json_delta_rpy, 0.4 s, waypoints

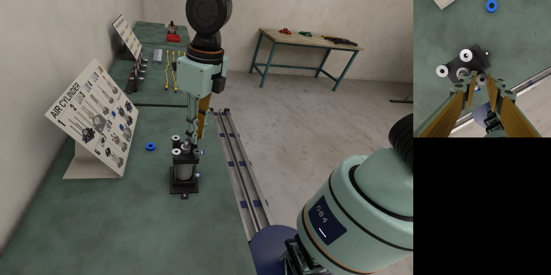R 577 -222 1036, 0 0 -100, -65 -76 0, 25. Camera 660 254 1433, -19 -74 -64, -98 14 12

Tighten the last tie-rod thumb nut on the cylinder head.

{"arm": {"position": {"x": 0.0, "y": -0.1, "z": 0.1}, "rotation": {"roll": 0.0, "pitch": 0.0, "yaw": -38.4}, "grip": 0.09}}
